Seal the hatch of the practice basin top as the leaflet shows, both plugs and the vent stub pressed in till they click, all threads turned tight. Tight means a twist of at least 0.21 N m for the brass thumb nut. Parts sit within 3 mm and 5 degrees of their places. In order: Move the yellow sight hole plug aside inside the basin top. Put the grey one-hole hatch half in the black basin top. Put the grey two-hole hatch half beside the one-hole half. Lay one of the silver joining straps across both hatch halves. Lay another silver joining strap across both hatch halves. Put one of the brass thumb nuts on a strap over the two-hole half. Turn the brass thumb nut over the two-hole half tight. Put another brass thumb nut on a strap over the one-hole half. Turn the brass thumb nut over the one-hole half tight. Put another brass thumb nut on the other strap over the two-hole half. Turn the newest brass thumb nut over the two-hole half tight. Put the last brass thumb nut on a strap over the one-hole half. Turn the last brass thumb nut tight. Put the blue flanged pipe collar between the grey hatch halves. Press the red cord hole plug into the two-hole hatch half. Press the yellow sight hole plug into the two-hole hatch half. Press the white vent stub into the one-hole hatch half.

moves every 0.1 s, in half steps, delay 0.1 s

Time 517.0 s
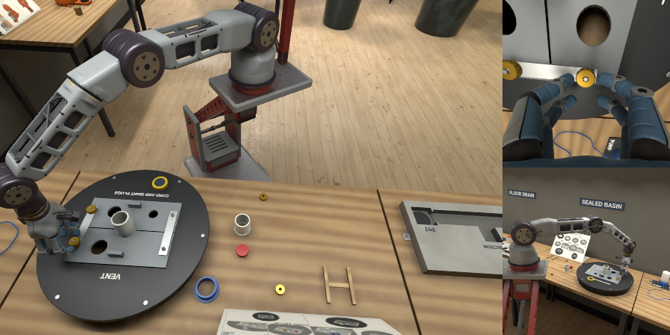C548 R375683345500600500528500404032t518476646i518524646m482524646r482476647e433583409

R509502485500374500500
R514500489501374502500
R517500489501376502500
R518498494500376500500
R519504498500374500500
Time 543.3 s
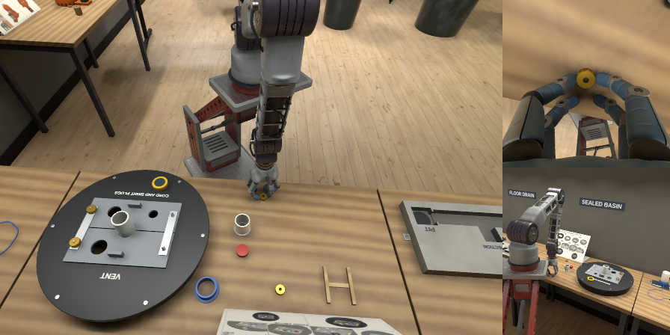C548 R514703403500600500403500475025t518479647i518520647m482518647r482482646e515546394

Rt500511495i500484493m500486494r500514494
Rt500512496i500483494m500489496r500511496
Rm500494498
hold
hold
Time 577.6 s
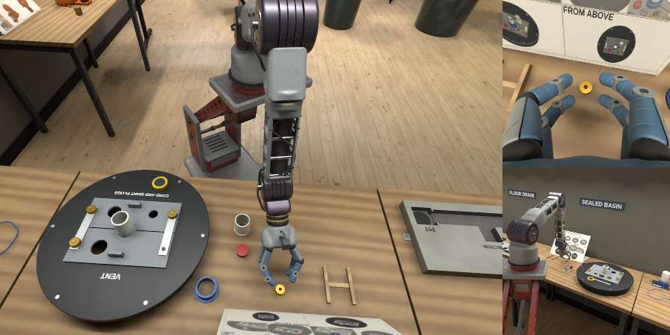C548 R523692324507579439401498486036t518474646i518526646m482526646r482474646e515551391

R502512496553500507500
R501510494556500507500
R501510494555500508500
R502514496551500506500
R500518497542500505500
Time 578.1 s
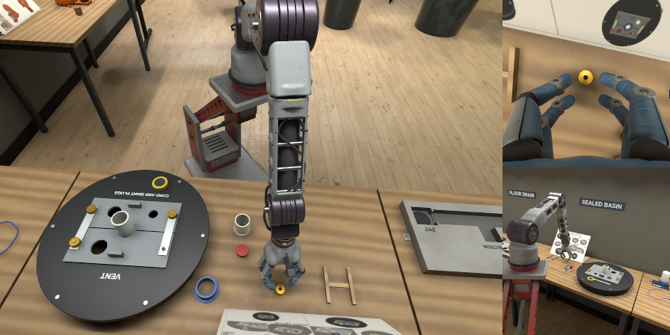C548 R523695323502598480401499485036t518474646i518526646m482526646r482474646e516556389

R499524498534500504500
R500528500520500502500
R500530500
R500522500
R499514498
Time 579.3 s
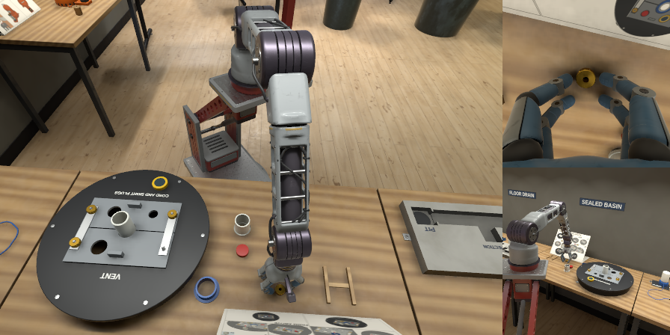C548 R523703324500600500401500485034t518475646i518525646m482525646r482475646e516568385

Ri500496500r500505500
Rt500504500i500496500m500495500r500505500
Rt501500500i500498500m500499500r500502500
Rt500504499i500494498m500494498r500505498
Rt500508497i500488496m500489496r500510496
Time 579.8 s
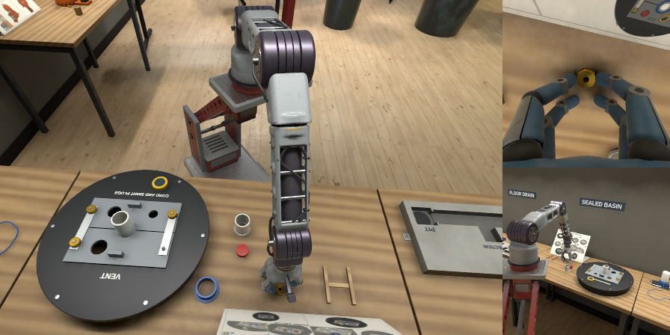C548 R523703324500600500401500485025t518480647i518520647m482518646r482482646e516568385

Rt500512496i500484494m500486494r500514494
Rt500511496m500489496r500511496
Rt500512496i500483494m500493497r500508497
Rm500496499r500504499
hold
hold
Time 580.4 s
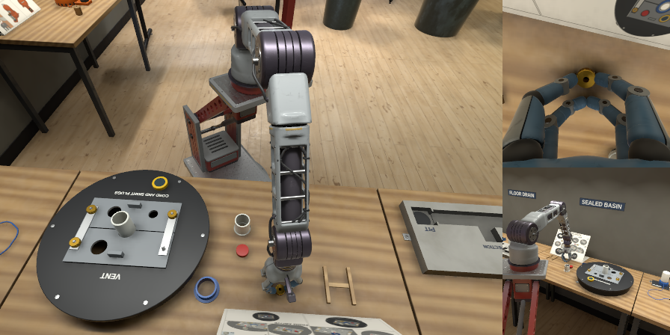C548 R523703324500600500401500485021t518482646i518519646m482506642r482493642e516568385

R498492501500498500500
R496486501500494500500
R484478502500480500500
R472476504501462502500
R458472508500440500500
R447474511500422500500
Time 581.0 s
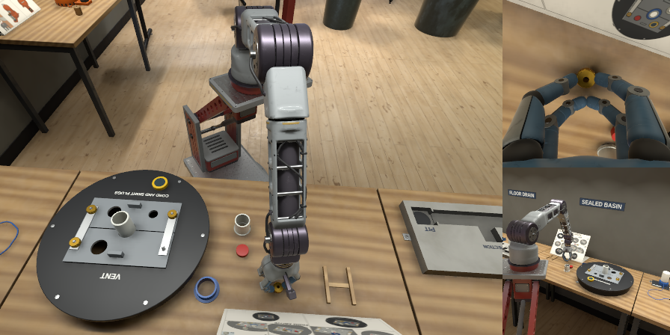C548 R519698324500600500406500466021t518482646i518519646m482506642r482493642e513563386

R436474512500410500500
R433474512501404502500
R429476513501402502500
R429476513500400500500
R429476513500400500500
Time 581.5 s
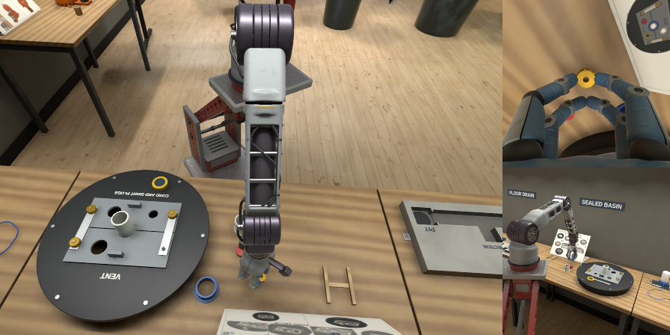C548 R502692328500600500460500408021t518482646i518519646m482506642r482493642e502555389

R430476511500400500500
R431476513501400502500
R430476511501400502500
R430474511501400502500
R429478513502400499500
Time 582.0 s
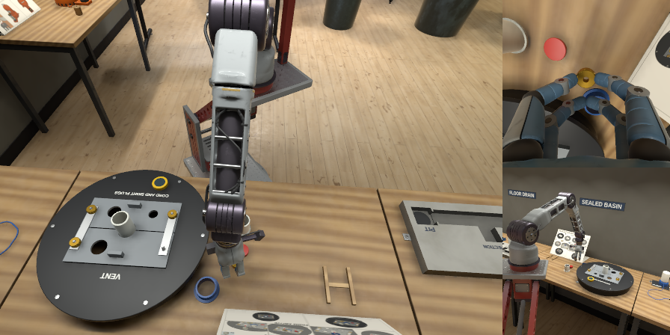C548 R484686331500600500545500411021t518482646i518519646m482506642r482493642e492550392

R430476514500400500500
R431476513500402500500
R431474513501400502500
R430476511501400502500
R430476511500400500500
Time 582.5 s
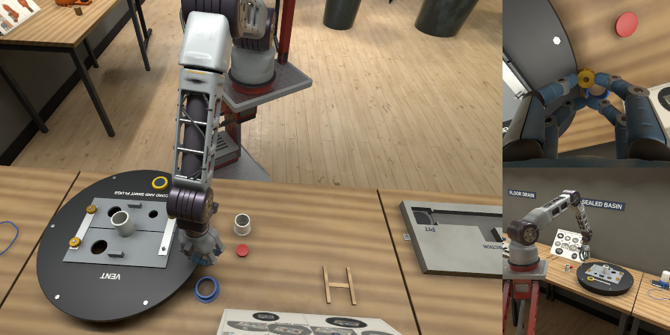C548 R467680335500600500598500478021t518482646i518519646m482506642r482493642e481545396

R430478511500402500500
R431482513501404502500
R436488512501408502500
R446500509500422500500
R458510508500440500500
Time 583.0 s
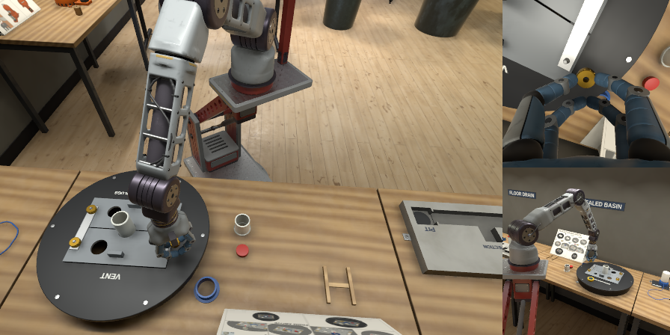C548 R449675338500600500582500557021t518482646i518519646m482506642r482493642e472544400

R474518505500462500500
R485518504500480500500
R496512501500492500500
hold
hold
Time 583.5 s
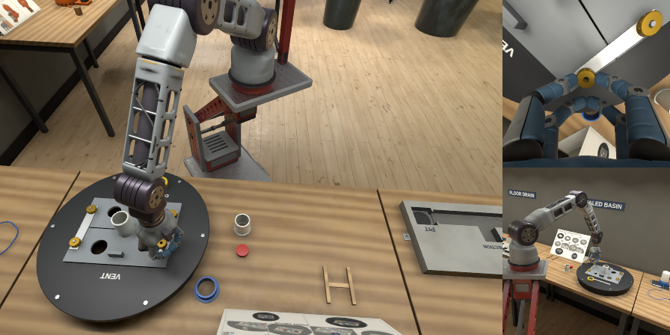C548 R445679339500600500565500576021t518482646i518519646m482506642r482493642e469547399

hold
R500502500
R499504498
R499506498500498500500
R499508498
R500510500
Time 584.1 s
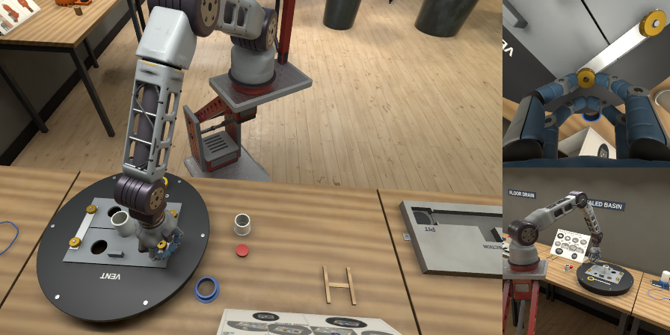C548 R444680339500600500565500576021t518482646i518519646m482506642r482493642e469548399

R500512500
R500512500
R502514499
R502512499
R500510500
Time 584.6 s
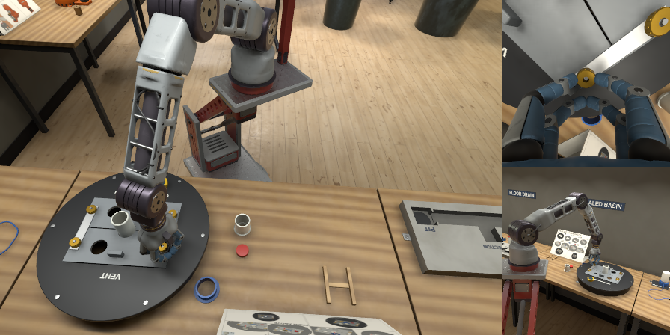C548 R445683339500600500565499576021t518481646i518519646m482506642r482493642e469550398

R500506500i501484495
Ri501483495
R500502500i501483495
Ri501483494
R499502498500508500500
R494502495500548500500
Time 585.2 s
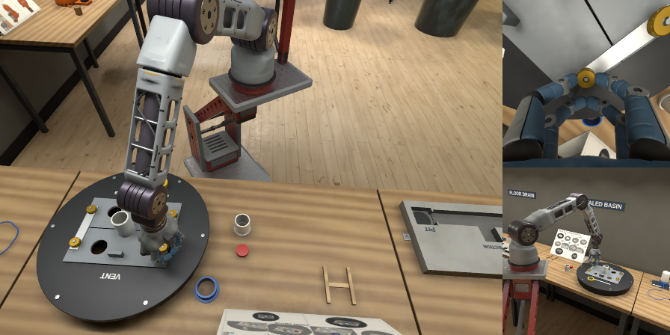C548 R444684339500600500566500575021t518482646i518519646m482506642r482493642e469550398

R488502491498594501500i501483494
R483502491498620501500i501483494
R481502495499624498500i501483494
R480502498499624498500i501483494
R480502503500624500500i501483494
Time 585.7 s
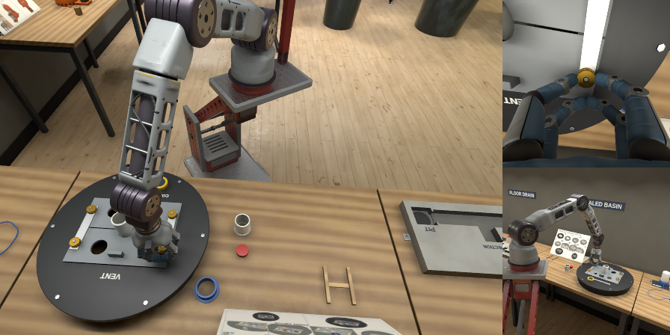C548 R440684338500600500599500489021t518482646i518519646m482506642r482493642e467552398

R482502506500624500500i501483494
R483502511500624500500i501483494
R485500514498626501500i501483494
R490500516498626501500i501483494
R494500518497624500500i501483494
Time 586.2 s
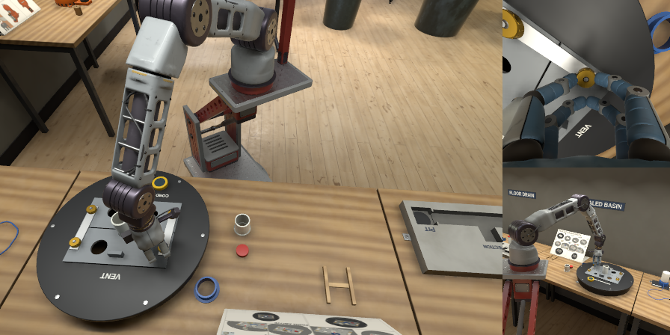C548 R437684340500600500535500406021t518481646i518519646m482506642r482493642e464551399

R498502520499624498500i501484494
R503502520500624500500i501484494
R506500518500626500500i501484494
R511500517500626500500i501484494
R514500515500624500500i501484494
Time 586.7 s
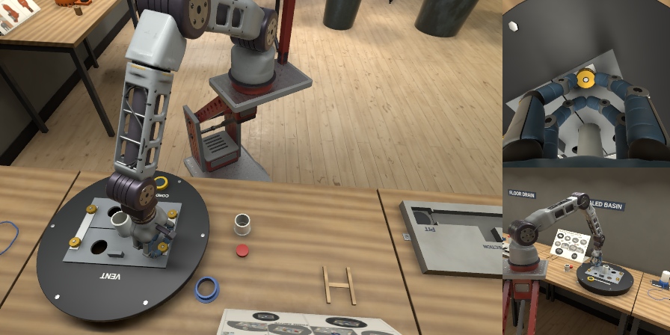C548 R438684345500600500433500426021t518481646i518519646m482506642r482493642e464548401

R516500510500624500500i501484494
R518500506500624500500i502484494
R520500502500624500500i502484494
R519500498498624501500i502484494
R518500494498626501500i502484494
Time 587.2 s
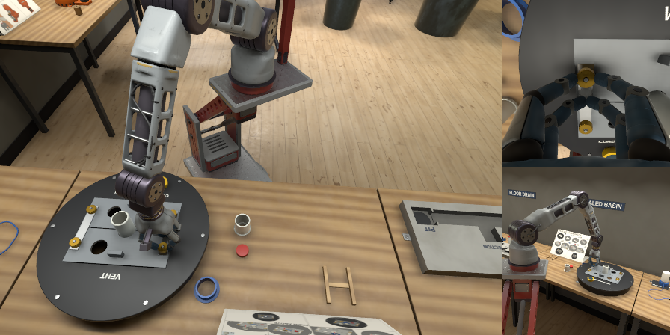C548 R442684346499600500403499525021t518481646i518519646m482506642r482493642e467547400

R517500489499626498500i502484494
R515500486499624498500i502484494
R510500484500624500500i502484494
R508500481500624500500i502484494
R504500482500618500500t500509497i501488496m500497499r500503499
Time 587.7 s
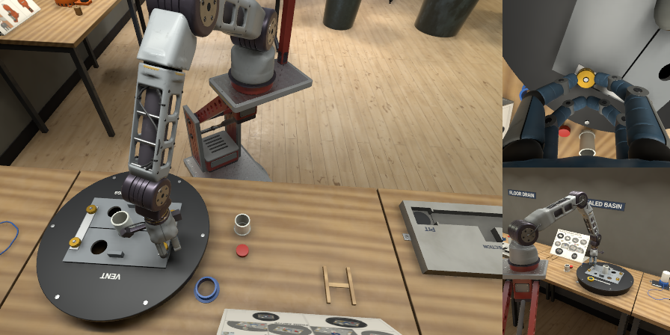C548 R445684343500600500478500598021t518482646i518519646m482506642r482493642e469548399

R501500489500576500500t500503499i500496499m500499500r500501500
R501500494500532500500t500499500i500501500m500501500r500499500
hold
Rt500499500m500501500r500499500
Rt500499500i500500499m500501500r500499500
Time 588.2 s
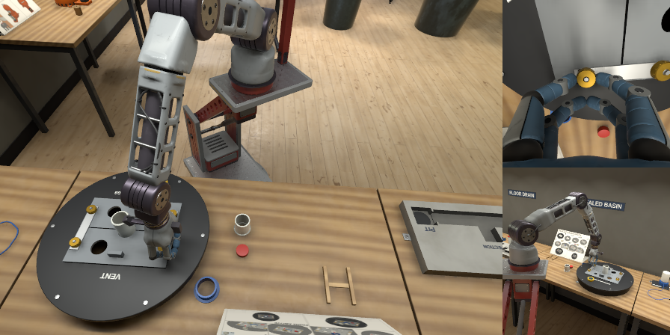C548 R446684341500600500513500599025t518480647i518521647m482508642r482492642e469549398

Rt500497500i500502500m500503500r500497500
Rt500495500i500505500m500509502r500491502
Rt500496500i500504500m500512503r500488503
Rt500499500i500502500m500512503r500489503
R500500503500492500500r500492502
R499500508500450500500i500499500m500505502
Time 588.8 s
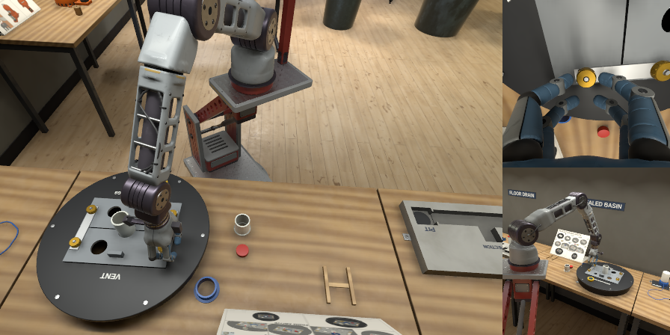C548 R446684342500600500511500599033t518476647i518525647m482521645r482479645e469549398

R497498515500406500500m500503501r500497501
R494498518500380500500
R491496517500374500500
R487498515500374500500
R484498512500374500500r500499500
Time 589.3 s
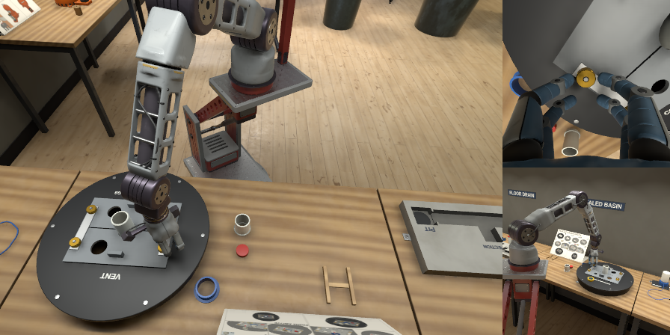C548 R444683346500600500424500565032t518476647i518524647m482523646r482477646e468546400

R482500506501374502500
R482500504501374502500
R482500499500374500500
R479500496500376500500
R483500491500376500500
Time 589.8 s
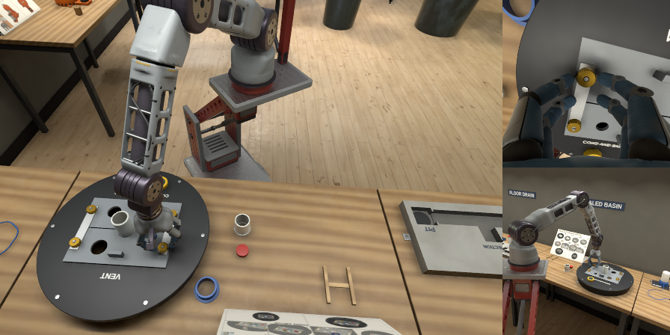C548 R439683346500600500408499461032t518476647i518524647m482524646r482476646e465547401

R485500487501374502500
R488500484501374502500
R492500483500374500500
R496502482502374499500
R500500480501374502500
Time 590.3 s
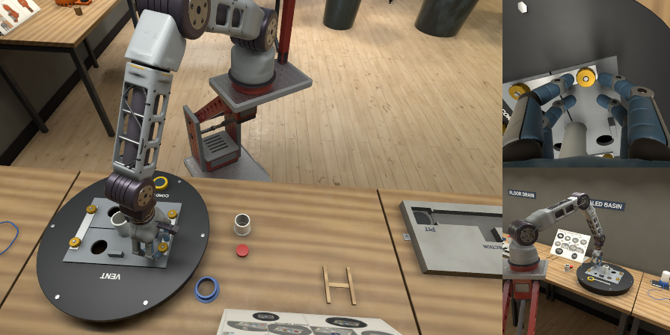C548 R436683342500600500494500400032t518476647i518524647m482524646r482476646e464550400

R505500481501374502500
R509498483500374500500
R512502486502374499500
R516500488500374500500
R518500491500376500500
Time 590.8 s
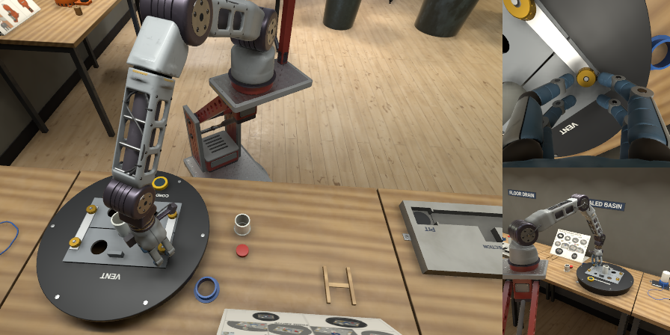C548 R439684338500600500587500450032t518476647i518524647m482524646r482476646e466552398

R519500495500376500500
R518502501501374502500
R519502505501374502500
R516502508500374500500
R513504510500382500500t501502500i500498500m500499500r500501500
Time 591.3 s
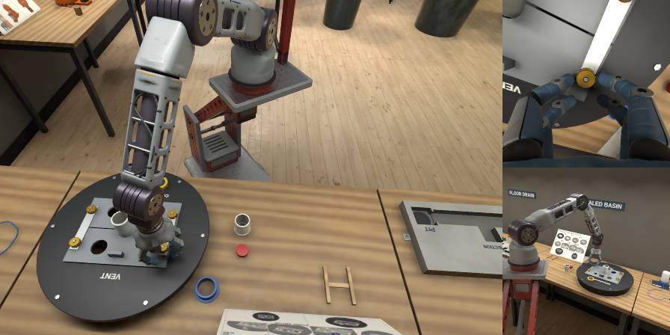C548 R443684338500600500584500555032t518476647i518524647m482524646r482476646e468551398

R509502508500424500500t501505500i500495500m500495500r500505500
R505500503500470500500t500505500
Rt500505500i500495500m500495500
R500500500500500500500t500501500i500499500m500499500
Rt500505498i500493498m500495498r500505498
Rt500509496i500487495m500489496r500511496
